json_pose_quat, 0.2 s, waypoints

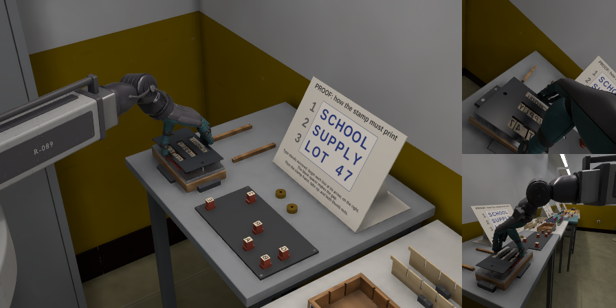R 601 279 70, 1 1 -100, 99 13 1, 93, tips 15 -10 122, 21 104 119, 4 104 123, -13 103 119, -28 97 101. Base. Camera 175 -1033 963, 32 76 -56, 91 -41 -4
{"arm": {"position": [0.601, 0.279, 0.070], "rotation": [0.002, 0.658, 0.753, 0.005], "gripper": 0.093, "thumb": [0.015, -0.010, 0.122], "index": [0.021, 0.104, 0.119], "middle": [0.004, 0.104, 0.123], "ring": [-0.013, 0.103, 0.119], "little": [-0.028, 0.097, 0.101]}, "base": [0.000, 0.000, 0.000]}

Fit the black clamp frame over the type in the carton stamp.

{"arm": {"position": [0.602, 0.281, 0.062], "rotation": [-0.007, 0.658, 0.752, 0.015], "gripper": 0.084, "thumb": [0.014, 0.014, 0.124], "index": [0.021, 0.093, 0.122], "middle": [0.004, 0.099, 0.124], "ring": [-0.012, 0.097, 0.121]}}
